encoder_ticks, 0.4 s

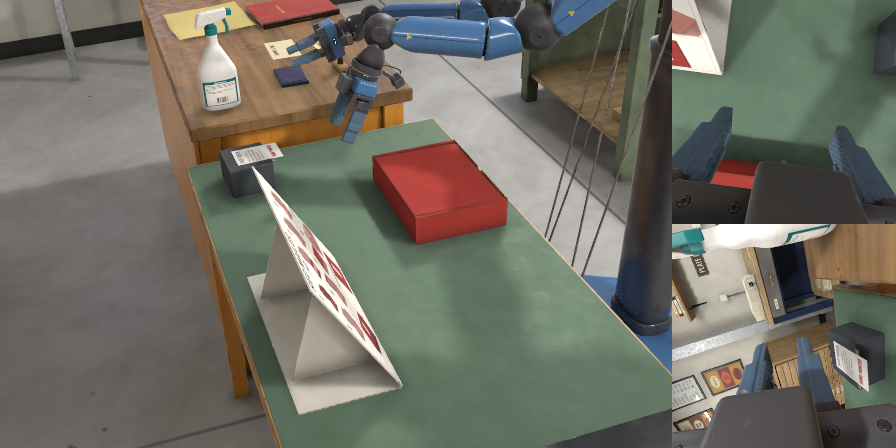R joints 25 20 69 53 -28 35, 721 -429 242, 95 -5 -30, -29 4 -96, 26. L joints -24 43 53 -13 -73 23, 718 -19 232, 44 4 -90, -3 -100 -6, 94. Torso joints 816. Base. Camera 1163 1594 1094, -21 -81 -55, -96 29 -6
2336,2271,2839,2646,1734,2447,26,1772,2534,2650,1900,1218,2309,94,816,0,0,2048

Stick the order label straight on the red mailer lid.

2333,2267,2849,2634,1735,2458,26,1775,2528,2662,1903,1214,2305,94,816,-3,3,2064
